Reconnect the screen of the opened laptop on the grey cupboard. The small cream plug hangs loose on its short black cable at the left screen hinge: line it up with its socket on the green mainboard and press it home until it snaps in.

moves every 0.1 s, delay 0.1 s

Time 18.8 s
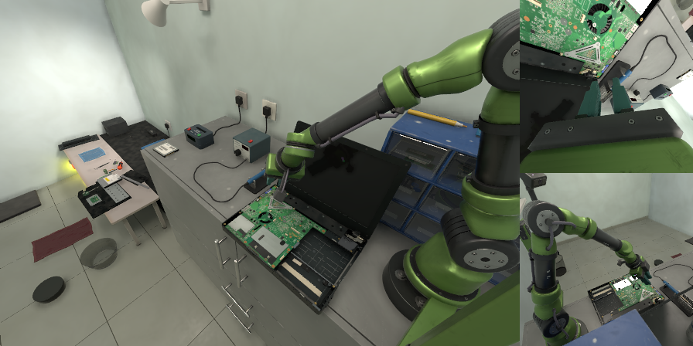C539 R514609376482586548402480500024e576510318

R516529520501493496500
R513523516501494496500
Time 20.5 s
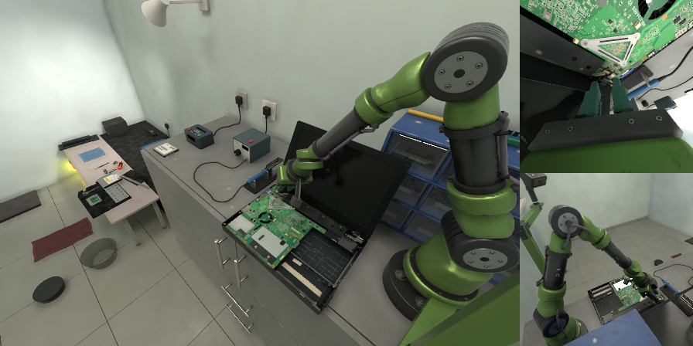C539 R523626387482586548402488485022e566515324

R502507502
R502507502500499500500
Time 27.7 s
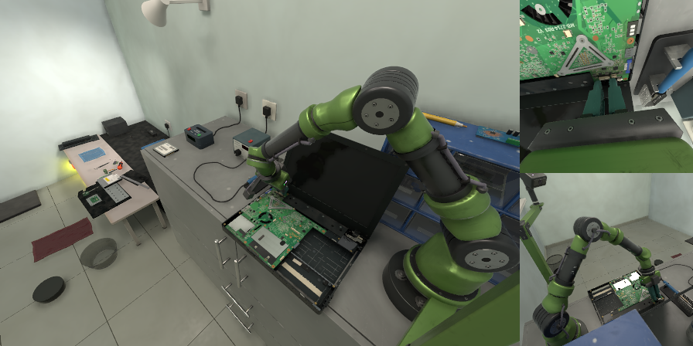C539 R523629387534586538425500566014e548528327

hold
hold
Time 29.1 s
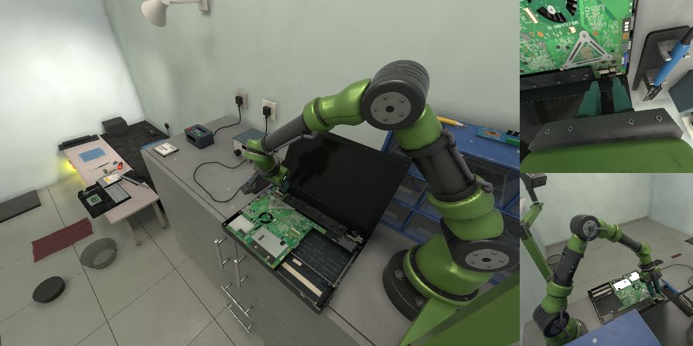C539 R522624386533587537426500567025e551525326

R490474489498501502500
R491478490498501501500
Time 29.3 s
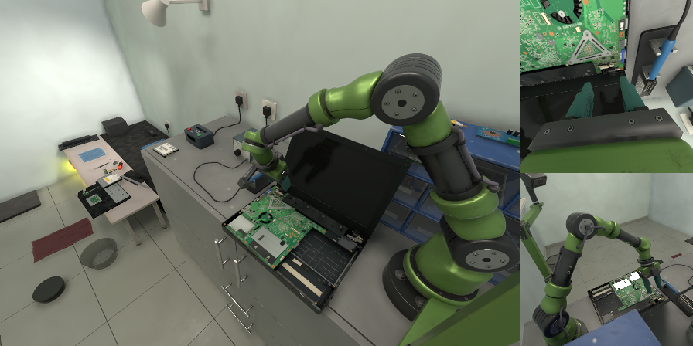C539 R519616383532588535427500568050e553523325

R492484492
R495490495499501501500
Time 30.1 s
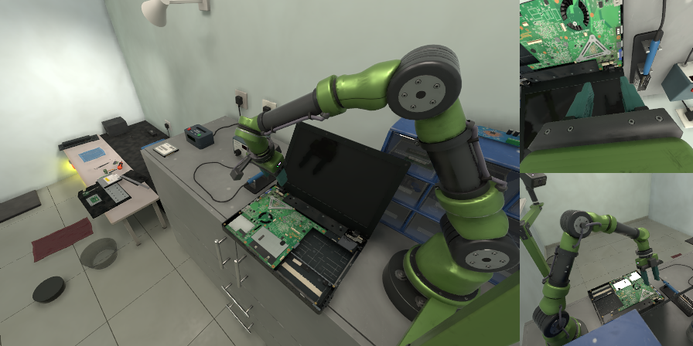C539 R516609380531589533428500569050e556521324

hold
hold
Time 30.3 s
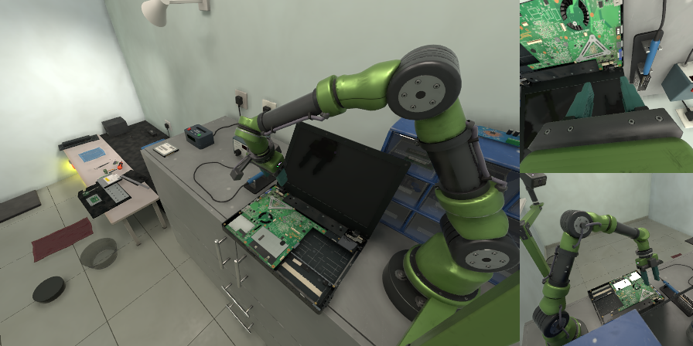C539 R516609380531589533428500569050e556521324

hold
hold
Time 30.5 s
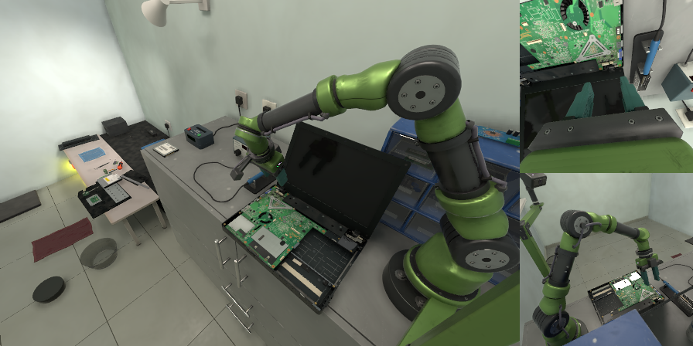C539 R516609380531589533428500569050e556521324

done
